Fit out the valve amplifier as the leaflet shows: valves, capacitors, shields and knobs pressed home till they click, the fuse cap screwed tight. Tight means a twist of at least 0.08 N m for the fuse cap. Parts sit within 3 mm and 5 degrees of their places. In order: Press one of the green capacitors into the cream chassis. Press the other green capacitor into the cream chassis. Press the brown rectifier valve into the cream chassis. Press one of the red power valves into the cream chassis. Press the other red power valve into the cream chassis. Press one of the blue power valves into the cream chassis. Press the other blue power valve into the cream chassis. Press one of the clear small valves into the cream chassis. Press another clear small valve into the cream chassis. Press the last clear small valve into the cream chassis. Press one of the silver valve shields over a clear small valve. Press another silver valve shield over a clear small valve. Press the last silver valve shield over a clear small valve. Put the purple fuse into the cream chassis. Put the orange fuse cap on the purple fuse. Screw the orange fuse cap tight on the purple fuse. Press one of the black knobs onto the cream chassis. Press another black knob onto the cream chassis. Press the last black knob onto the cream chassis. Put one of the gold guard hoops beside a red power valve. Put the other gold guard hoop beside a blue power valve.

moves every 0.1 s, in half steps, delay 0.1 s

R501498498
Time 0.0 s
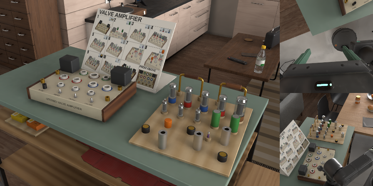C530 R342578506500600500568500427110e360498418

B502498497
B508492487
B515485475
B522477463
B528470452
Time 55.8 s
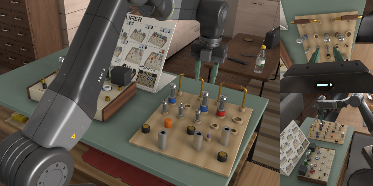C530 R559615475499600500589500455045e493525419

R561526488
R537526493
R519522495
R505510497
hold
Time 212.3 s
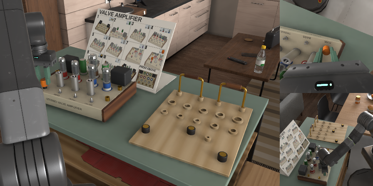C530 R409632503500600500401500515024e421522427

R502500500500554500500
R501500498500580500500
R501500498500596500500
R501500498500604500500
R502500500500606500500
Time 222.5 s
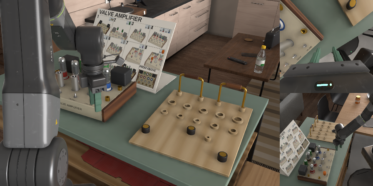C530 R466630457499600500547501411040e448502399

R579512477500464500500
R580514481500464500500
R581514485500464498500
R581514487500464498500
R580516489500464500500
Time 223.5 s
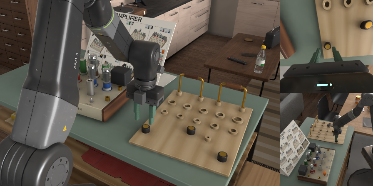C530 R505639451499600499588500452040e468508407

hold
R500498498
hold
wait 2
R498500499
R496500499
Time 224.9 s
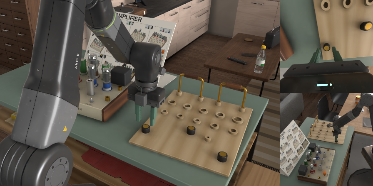C530 R505641451500600500588500452040e469509408

R501532496
R500520498
R500508498
hold
hold
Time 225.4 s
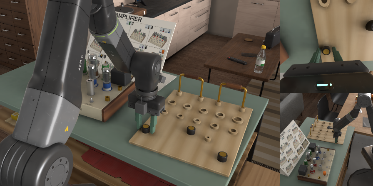C530 R506648450500600500587500451040e471512413

R500498498500500500460
hold
hold
hold
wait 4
R498480499
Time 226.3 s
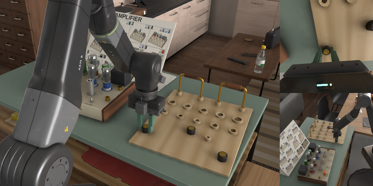C530 R506648450500600500587500451027e471512413

R492460502
R480446509
R467442516
R451442526500498500500
R436448534
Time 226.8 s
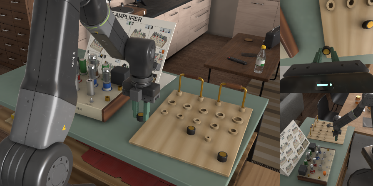C530 R500636453500600500587500451027e465507406

R423456541
R416464543
R412472546
R411478548500498502500
R409482548
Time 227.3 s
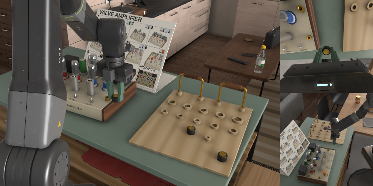C530 R478625465500600500588500452027e454504402

R409486548
R411488548
R411490548502498500500
R408492546
R409492548500498502500
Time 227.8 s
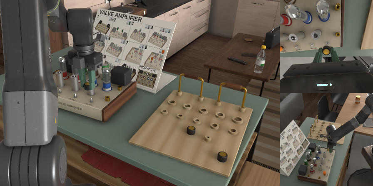C530 R453622479501600500588499453027e444506406

R413494547
R416498545
R425500538
R440504533
R460510522
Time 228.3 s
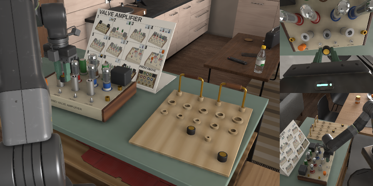C530 R430621492500600500589500454027e434511414

R478512511
R491508504
hold
hold
hold
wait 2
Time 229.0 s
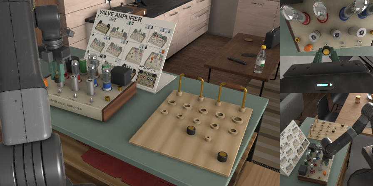C530 R425624494500600500589500454027e431513418

R505498497
hold
hold
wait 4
R500518498500498500500
R500534498
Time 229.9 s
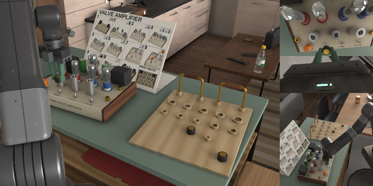C530 R426624494500600500589500454027e431513417

R500536500
R501528498
R501520498
R501514498
hold
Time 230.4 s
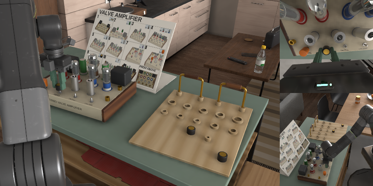C530 R425632494500600500589500455027e430516421

hold
hold
R502508500
R502518500
R502520500
R501518498
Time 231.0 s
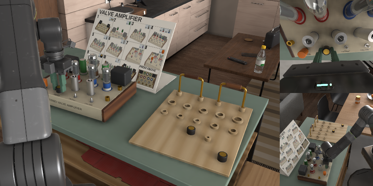C530 R425635494500600500589500455027e429517423

hold
hold
R502508500
R502500500500500500517
hold
hold
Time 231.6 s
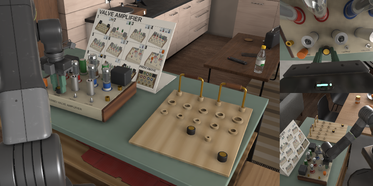C530 R425635494500600500589501455027e429517423

R502498500
hold
hold
R501496496
R503480495
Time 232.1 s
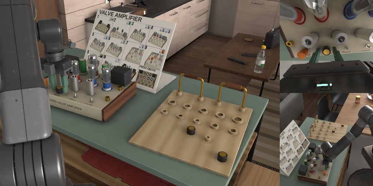C530 R425635494500600501589500455044e429517423

R509464494
R523454484
R539456474
R561472461
R579492450
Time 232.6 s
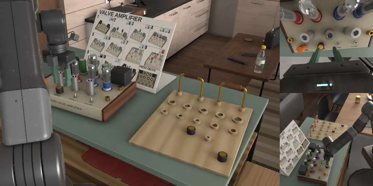C530 R432625490500600501589501455044e433512416

R588502448
R590506448
R591508450
R591510452
R594510453
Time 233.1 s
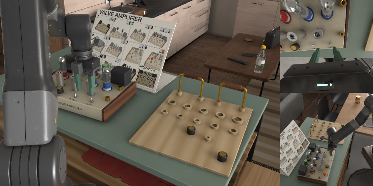C530 R456627476499600501589501455044e443507408

R594508455
R595508457
R595508459
R596508461
R596508463
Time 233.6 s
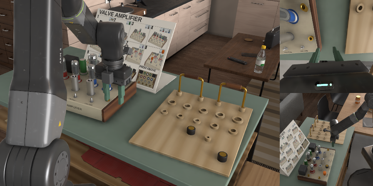C530 R481629465499600501589501455044e454505405

R599510466
R599510468
R598510471
R598512473
R599514474
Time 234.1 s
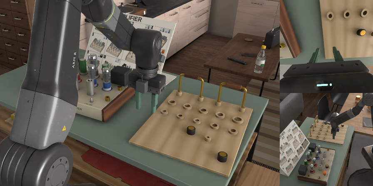C530 R508632456499600501589501455044e467507405

R599512476
R598514479
R594516480
R581516485
R565516489
